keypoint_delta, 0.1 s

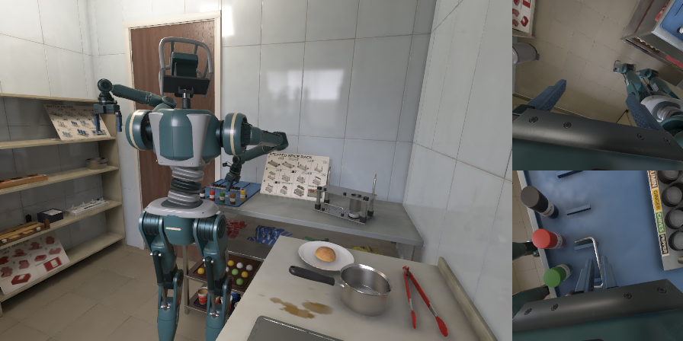R -161 459 1502, -32 94 12, 35 0 94, 14. L -741 93 1288, 0 100 0, 99 0 -15, 110. Base. Camera 519, 1 22 98, 100 -3 0

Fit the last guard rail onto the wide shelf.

R500502500 B500500500
